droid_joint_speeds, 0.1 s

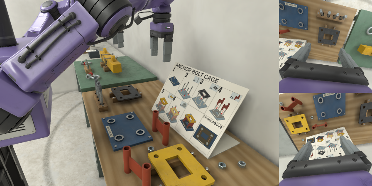R joints 130 6 61 60 98 113 -172, 554 -32 362, 0 0 -100, 0 100 0, 94. L joints 151 53 44 94 -18 -117 68, 486 330 353, 0 0 -100, 0 100 0, 94. Torso joints 744. Base. Camera 215 -660 538, 33 84 -43, 93 -37 -1

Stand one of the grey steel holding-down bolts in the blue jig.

[0.01, 0.02, 0.00, 0.02, 0.00, 0.00, 0.00, 0.00, 0.00, -0.01, 0.00, 0.00, 0.00, 0.00, 0.00, 0.00, 0.000, 0.020, 0.000, 0.28]
